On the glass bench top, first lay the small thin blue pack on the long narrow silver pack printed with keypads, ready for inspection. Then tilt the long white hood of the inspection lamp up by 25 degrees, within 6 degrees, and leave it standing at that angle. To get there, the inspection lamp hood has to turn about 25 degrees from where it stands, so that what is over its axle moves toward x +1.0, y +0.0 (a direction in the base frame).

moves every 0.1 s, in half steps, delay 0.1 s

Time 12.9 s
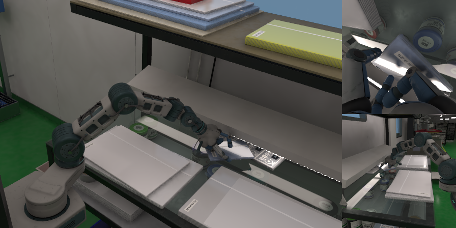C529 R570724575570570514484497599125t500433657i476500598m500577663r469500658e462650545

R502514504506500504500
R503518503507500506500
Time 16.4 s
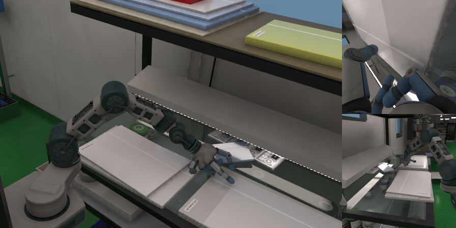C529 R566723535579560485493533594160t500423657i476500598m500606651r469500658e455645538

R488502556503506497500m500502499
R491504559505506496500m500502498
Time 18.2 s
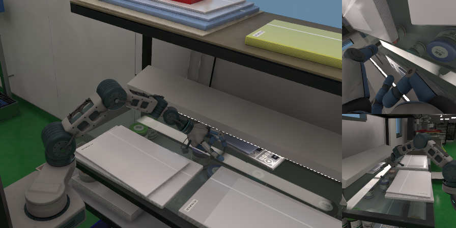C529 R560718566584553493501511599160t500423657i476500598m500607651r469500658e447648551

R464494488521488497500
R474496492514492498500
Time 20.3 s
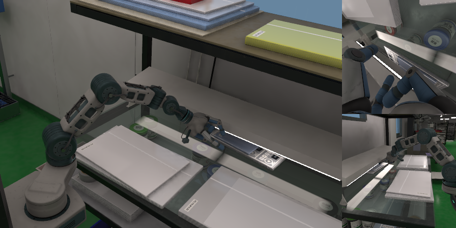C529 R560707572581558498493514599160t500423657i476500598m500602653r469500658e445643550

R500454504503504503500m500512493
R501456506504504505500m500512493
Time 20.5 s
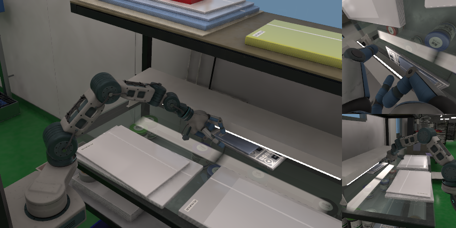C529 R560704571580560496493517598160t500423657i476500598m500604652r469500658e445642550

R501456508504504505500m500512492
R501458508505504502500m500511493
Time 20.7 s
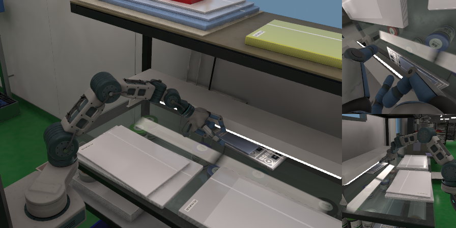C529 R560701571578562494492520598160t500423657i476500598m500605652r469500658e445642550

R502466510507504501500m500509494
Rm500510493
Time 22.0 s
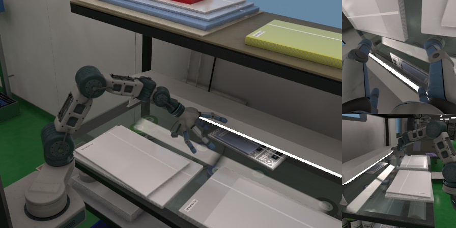C529 R545694557576564495497512599160t500406657i592500658m500592658r407500657e430632541

R453450460512510508500
R464460470508508507500
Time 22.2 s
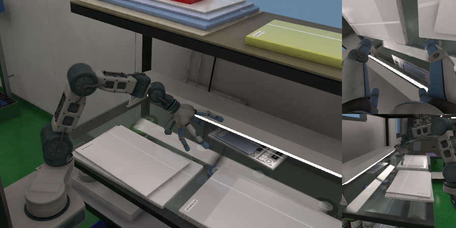C529 R539689553575566495500507600160t500406657i593500658m500593657r406500657e424629538

R479476483504506505500
R493490494
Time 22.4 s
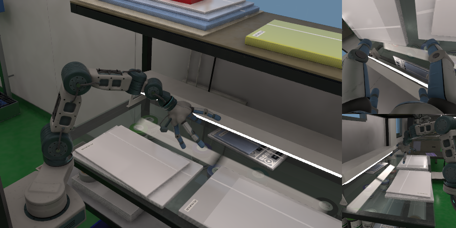C529 R537686551573568495503505600160t500406657i594500658m500593657r406500657e422628536

R499498498
hold
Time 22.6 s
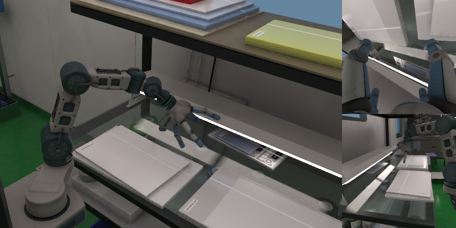C529 R537686551573568495503505600160t500406657i594500658m500593657r406500657e421628536

R500500500
hold
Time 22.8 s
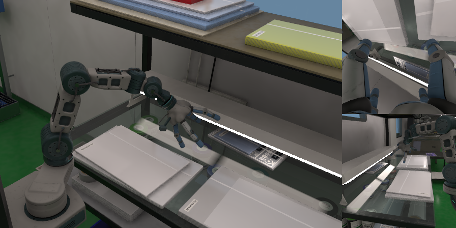C529 R537686551573568495503505600160t500406657i594500658m500593657r406500657e421628536

hold
hold
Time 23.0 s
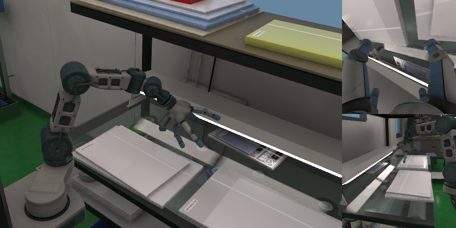C529 R537686551573568495503505600160t500406657i594500658m500593657r406500657e421628536

hold
hold
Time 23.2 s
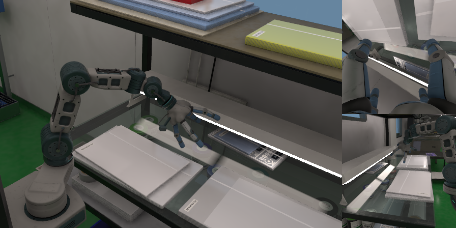C529 R537686551573568495503505600160t500406657i594500658m500593657r406500657e421628536

done
